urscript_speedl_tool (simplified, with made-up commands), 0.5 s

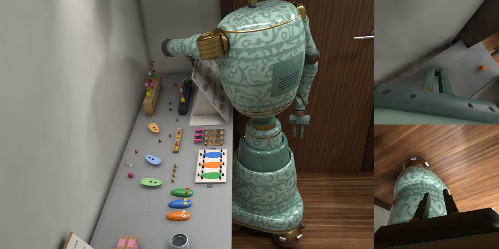R 498 1396 1817, -11 93 -36, 95 -1 -32, 30. L -4 1043 2052, 38 87 31, 63 0 -78, 11. Base. Camera 1866, -6 56 82, 99 11 0

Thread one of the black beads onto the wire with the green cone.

right: speedl(in_tool([0.000, 0.000, 0.000, 0.00, 0.00, 0.00]), a=5)
right: rq_move(185)
left: speedl(in_tool([-0.007, -0.009, -0.180, 0.07, 0.00, -0.10]), a=5)
left: rq_move(255)
set_base([0.000, 0.000, 0.000])
